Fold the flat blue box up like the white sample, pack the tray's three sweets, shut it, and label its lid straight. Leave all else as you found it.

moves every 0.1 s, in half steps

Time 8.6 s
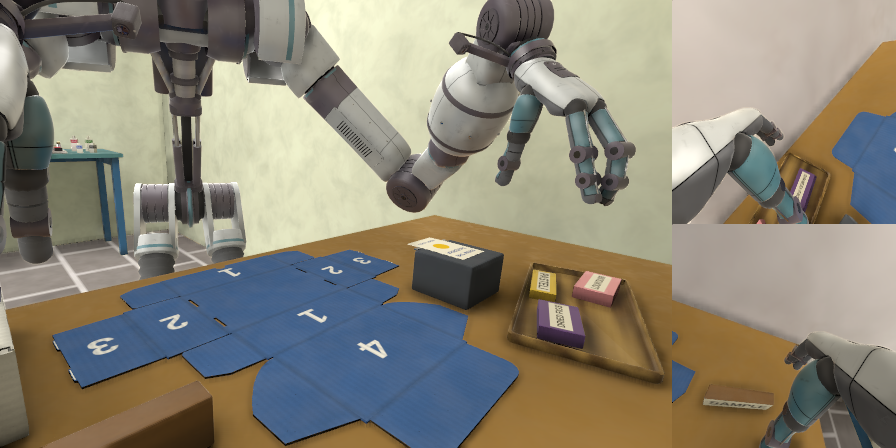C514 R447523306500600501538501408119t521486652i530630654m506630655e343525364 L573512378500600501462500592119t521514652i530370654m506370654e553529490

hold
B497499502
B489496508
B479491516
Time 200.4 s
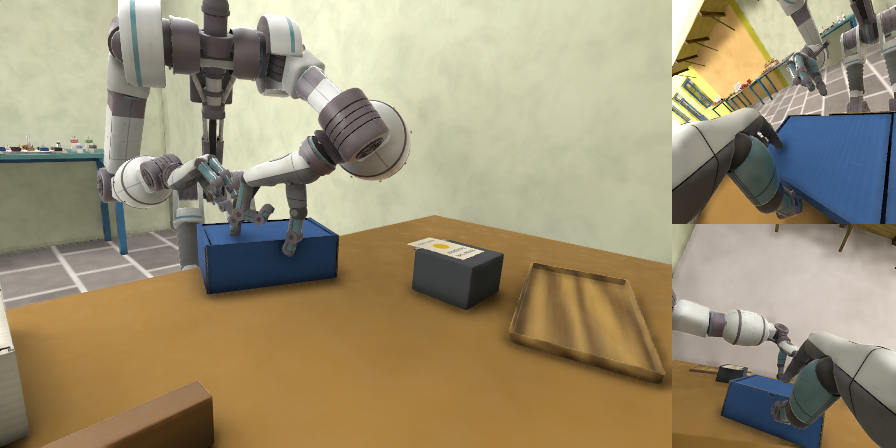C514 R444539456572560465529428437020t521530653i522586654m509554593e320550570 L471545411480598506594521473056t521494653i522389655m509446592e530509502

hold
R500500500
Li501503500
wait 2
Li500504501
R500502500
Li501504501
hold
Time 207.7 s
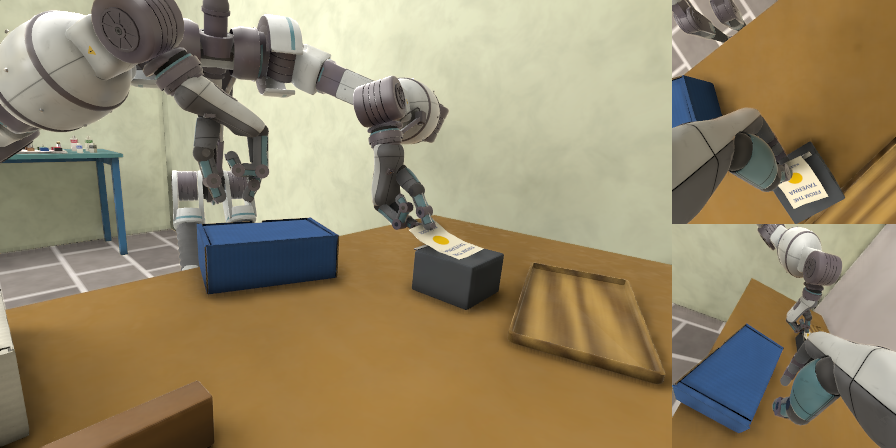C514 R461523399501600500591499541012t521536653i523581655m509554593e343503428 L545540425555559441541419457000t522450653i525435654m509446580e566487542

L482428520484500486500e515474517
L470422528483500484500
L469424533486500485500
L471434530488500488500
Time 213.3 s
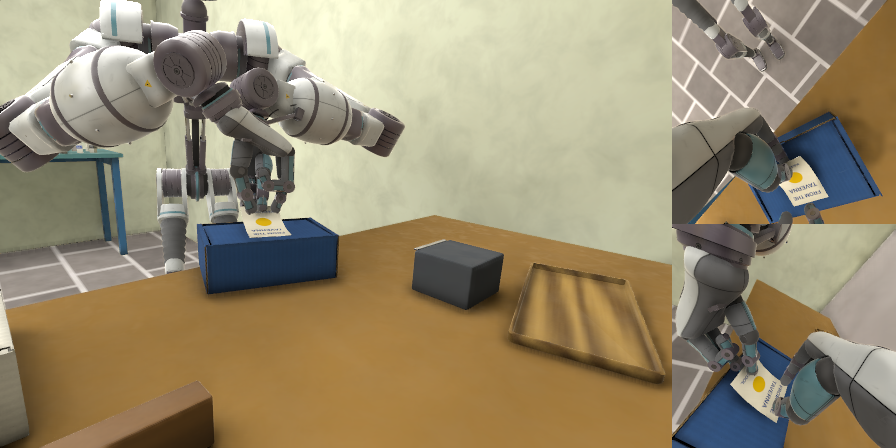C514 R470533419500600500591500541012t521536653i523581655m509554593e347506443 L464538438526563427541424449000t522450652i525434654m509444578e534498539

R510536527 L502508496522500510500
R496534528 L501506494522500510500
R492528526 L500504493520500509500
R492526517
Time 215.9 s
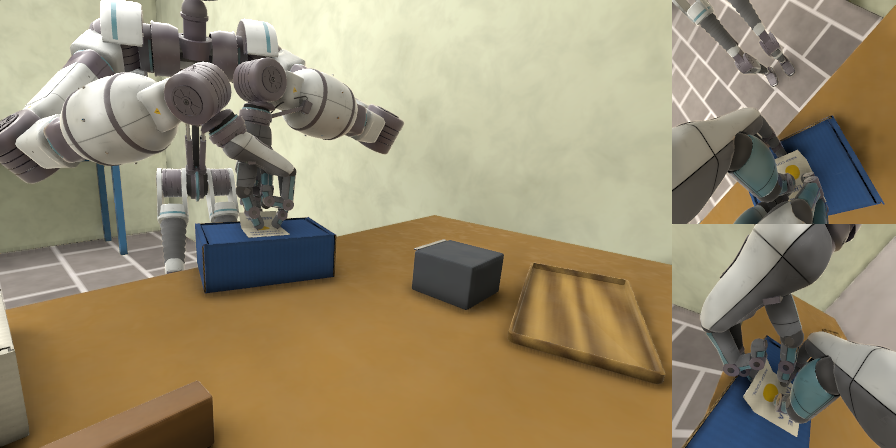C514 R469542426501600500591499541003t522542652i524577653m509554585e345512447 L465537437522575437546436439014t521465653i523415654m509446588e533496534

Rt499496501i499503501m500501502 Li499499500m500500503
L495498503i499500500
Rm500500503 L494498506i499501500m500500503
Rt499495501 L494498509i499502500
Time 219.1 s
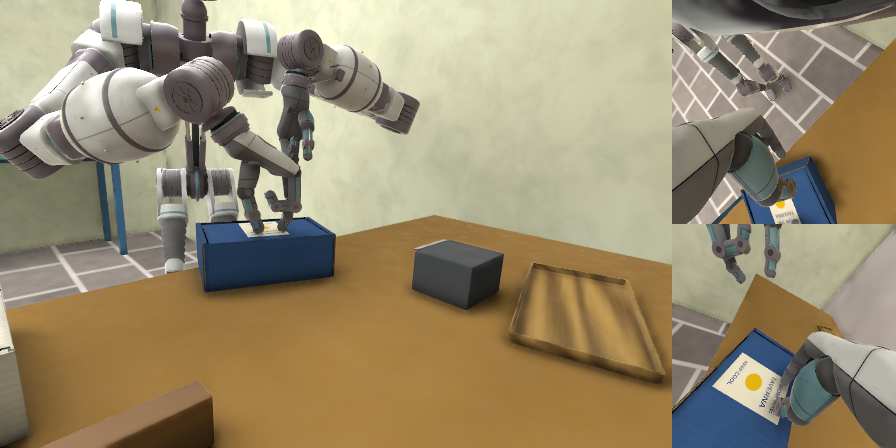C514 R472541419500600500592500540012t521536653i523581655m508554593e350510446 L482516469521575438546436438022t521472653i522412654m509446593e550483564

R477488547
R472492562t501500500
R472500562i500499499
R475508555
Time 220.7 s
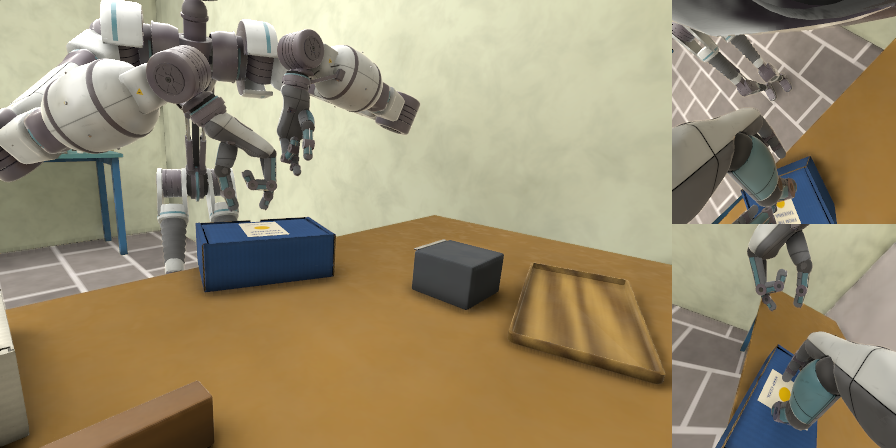C514 R457532433500600499592500540023t521529653i522589655m508555593e334512447 L483516470521575438546436439022t521472653i522412654m509446593e550483564

R403458468
R397462467
R396462465503500501500
R400462468
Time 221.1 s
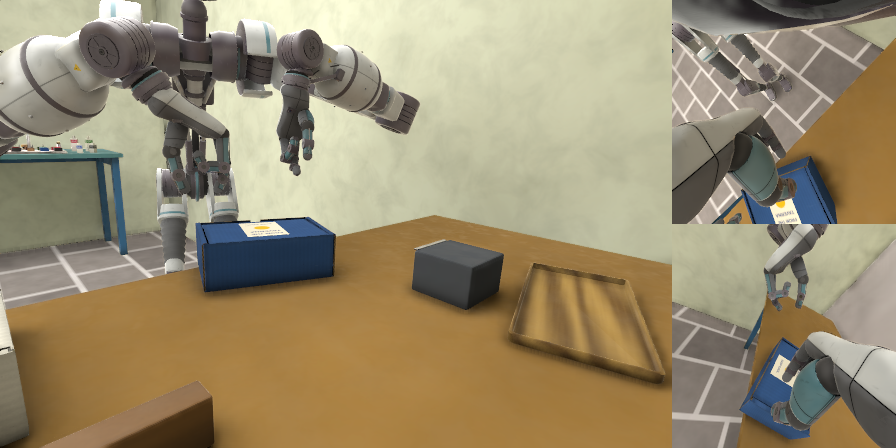C514 R436524426501600499592500540023t521528653i522589655m508555593e317508447 L482516469521575438546436439022t521472653i522412654m509446593e550483564

R414468471
R432476478
R462486488
hold
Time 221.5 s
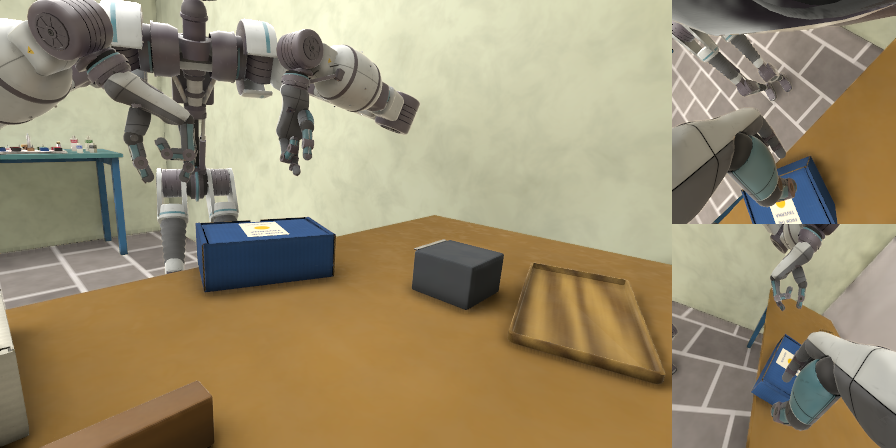C514 R424520423501600500591499540023t521528653i522589655m508555593e306504448 L482516469521575438546436439022t521472653i522412654m509446593e550483564

R502500499
hold
hold
hold
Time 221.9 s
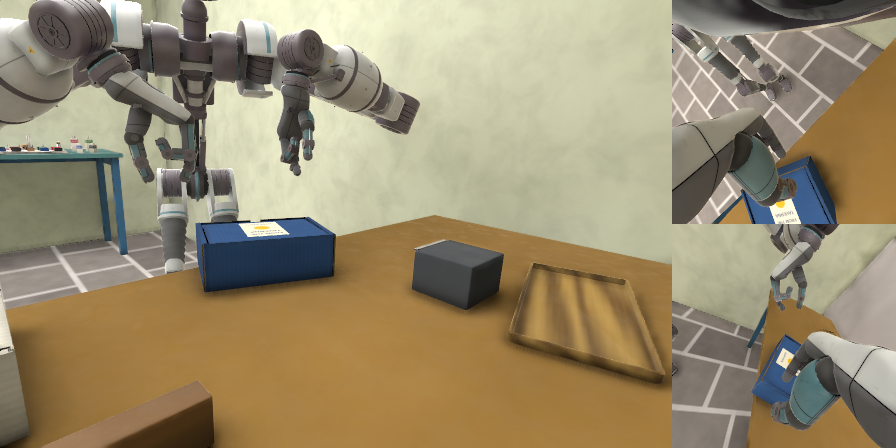C514 R424520423500600500591500540023t521528653i522589655m508555593e306504448 L482516469521575438546436439022t521472653i522412654m509446593e550483564

R508512516491500496500
R517526534481500493500
R522540555474500488500
R527546563470502486500
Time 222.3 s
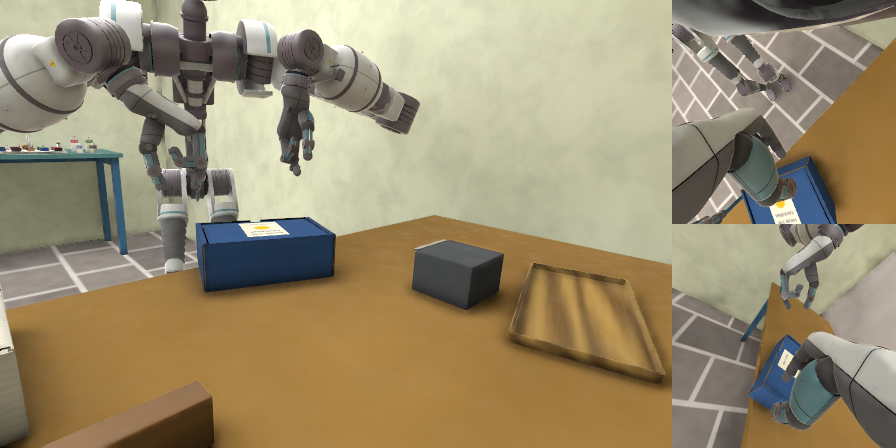C514 R427524428504599489592500540023t521528653i522589655m508555593e303507451 L482516469521575438546436438022t521472653i522412654m509446593e550483564

R530552571467502485500
R531552570466500483500
R533554562470500486500
R534556552474500488500
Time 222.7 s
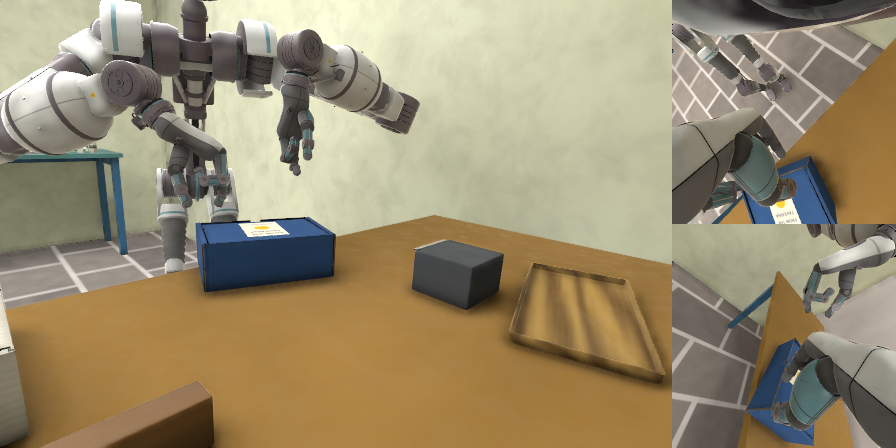C514 R434535441514593467592501539023t521528653i522589655m508555593e299516460 L482516469521575438546436439022t521472653i522412654m509446593e550483564

R533558538480500491500
R533562527486500492500
R534564514
R533560503
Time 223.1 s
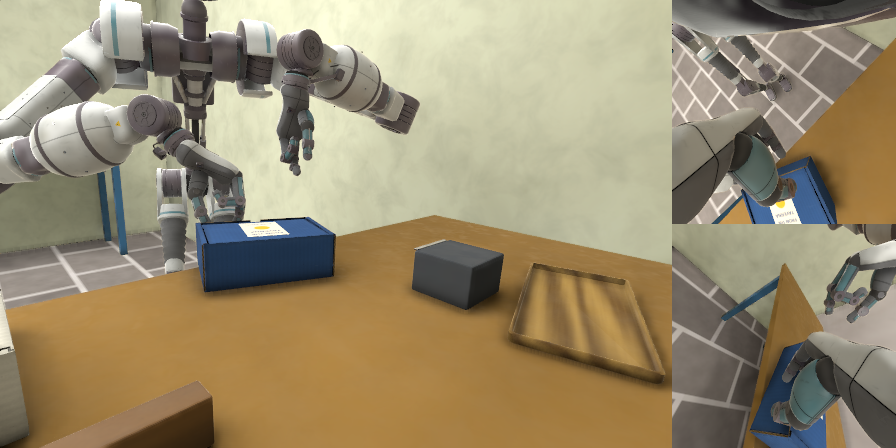C514 R442548446518589457592500539023t521528653i522589655m508555593e301525466 L482516469522575438546436439022t521472653i522412654m509446593e550483564

R526546493
R522530486
R515514479
R511504477
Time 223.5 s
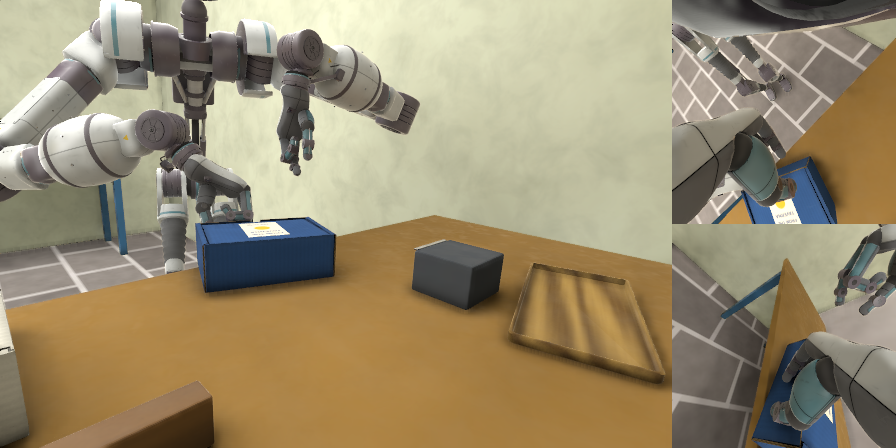C514 R446554443518589457592500539023t522528653i522589655m508555593e305528467 L482516469522575438546436439022t521472653i522412654m509446593e550483564

R510500475
R511500472
R512500474i500499499
R510498478
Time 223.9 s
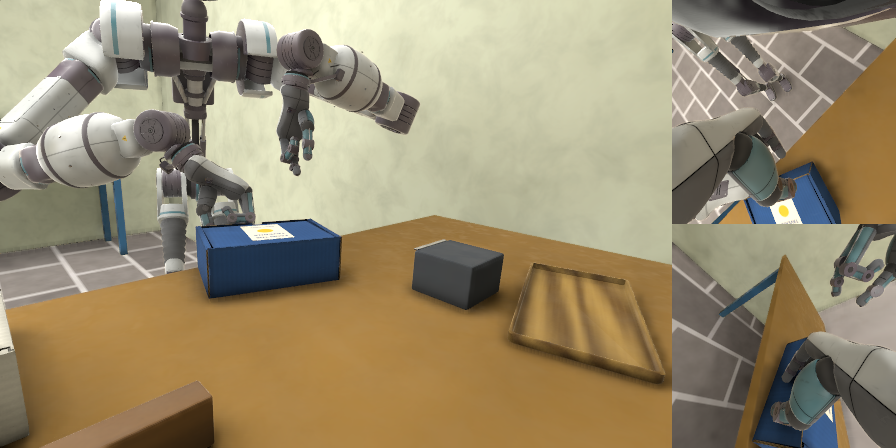C514 R448554438518589457592500539023t521528653i522588655m508555593e308527465 L482516469522575438546436439022t521472653i522412654m509446593e550483564

R498488501
R483472522i500501500
R468454529
R458438519
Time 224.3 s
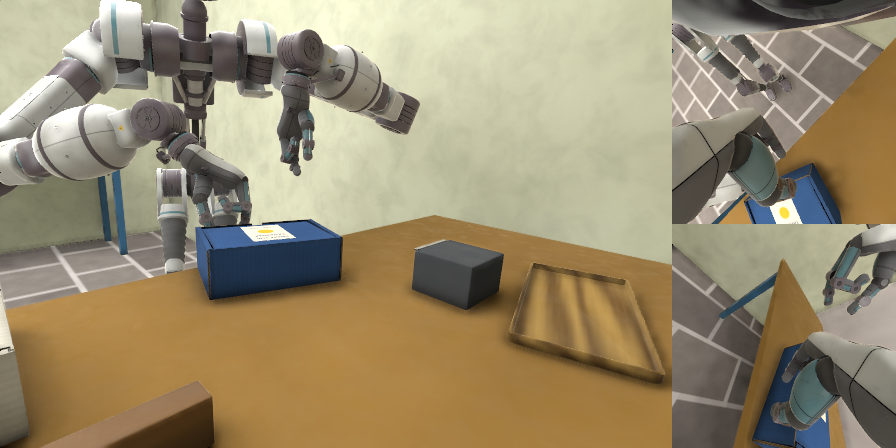C514 R445547441518588457592500539023t521528653i523588654m508555593e305525465 L482516469521575438546436439022t521472653i522412654m509446593e550483564

R448424506
R444418497
R449426494
R460444496
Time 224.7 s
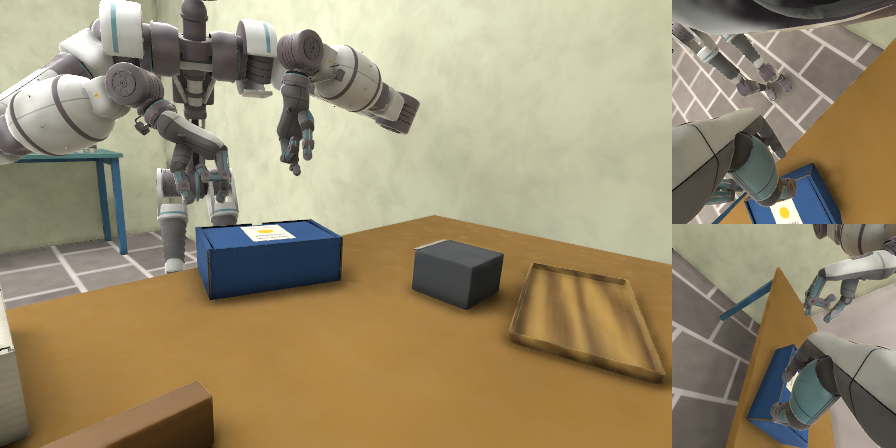C514 R434532441518588457592500539023t521528653i523588654m508555593e297517462 L482516469521575438546436439022t521472653i522412654m509446593e550483564

R477468498
hold
hold
hold
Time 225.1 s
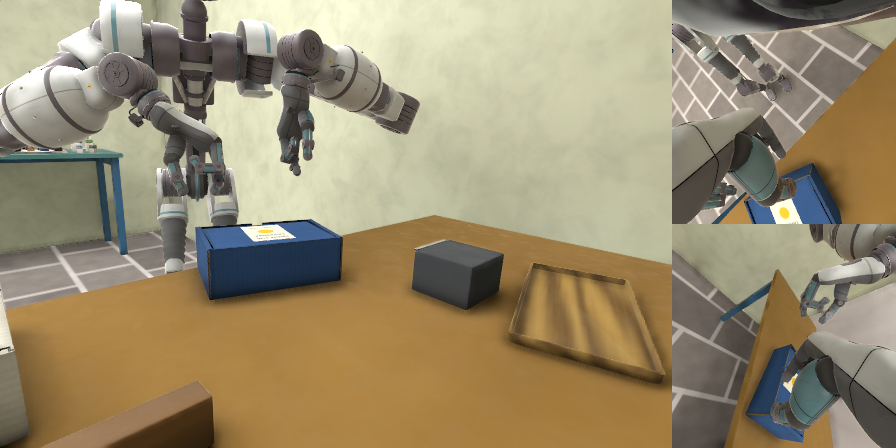C514 R432529441518588457592500539023t521528653i523588654m508555593e294515461 L482516469521575438546436439022t521472653i522412654m509446593e550483564

hold
hold
hold
hold
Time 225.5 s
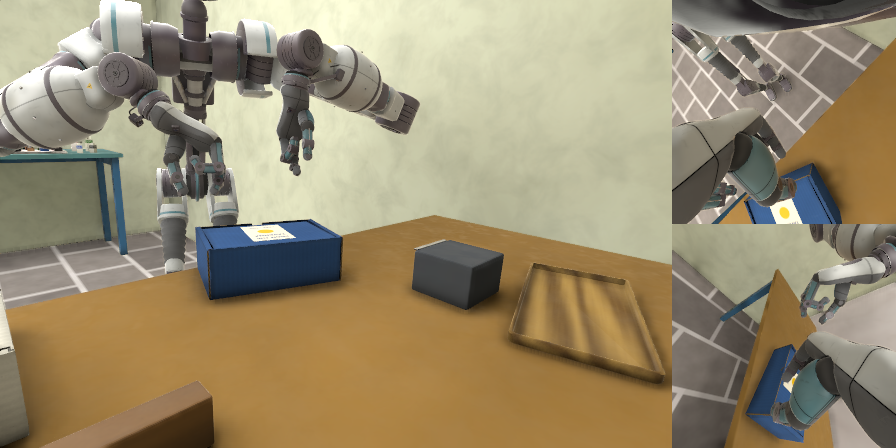C514 R432529441518588457592500539023t521528653i523588654m508555593e294515461 L482516469521575438546436439022t521472653i522412654m509446593e550483564

hold
hold
hold
hold
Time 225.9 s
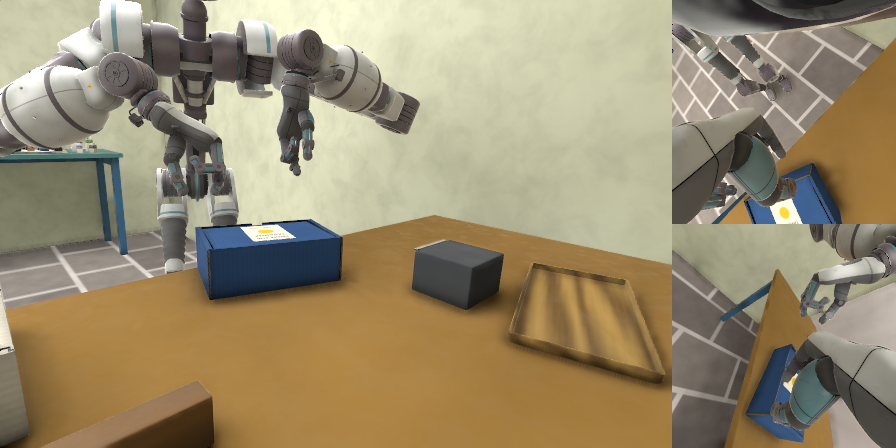C514 R432529441518588457592500539023t521528653i523588654m508555593e294515461 L482516469521575438546436439022t521472653i522412654m509446593e550483564

done
